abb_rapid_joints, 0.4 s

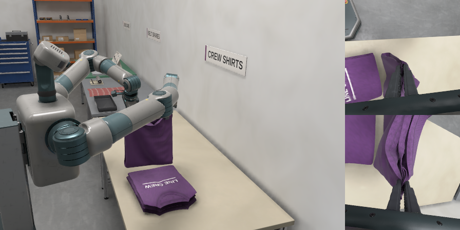R joints 97 -14 -89 42 -78 69 -115, 725 269 1140, 13 41 -90, 12 90 42, 9. L joints 117 42 -112 125 -84 100 -110, 499 300 1140, 6 42 -91, 13 90 42, 8. Torso joints 789. Base. Camera -146 -1222 1750, 49 81 -33, 86 -52 1
T_ROB_R: MoveAbsJ [96.5,-14.3,-89.5,42.4,-78.3,69.2,-115.2], vmax, fine, tool0;
T_ROB_R: g_MoveTo 8.6;
T_ROB_L: MoveAbsJ [117.4,42.2,-112.1,125.3,-83.8,99.7,-110.2], vmax, fine, tool0;
T_ROB_L: g_MoveTo 7.7;
Set_torso [789.3];
Set_base [0.0,0.0,0.0];

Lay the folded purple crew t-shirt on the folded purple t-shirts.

T_ROB_R: MoveAbsJ [95.9,-11.3,-90.0,47.4,-79.0,67.8,-113.4], vmax, fine, tool0;
T_ROB_R: g_MoveTo 4.8;
T_ROB_L: MoveAbsJ [116.4,40.6,-112.0,125.6,-83.9,99.2,-108.2], vmax, fine, tool0;
T_ROB_L: g_MoveTo 6.8;
Set_base [0.0,0.1,0.0];
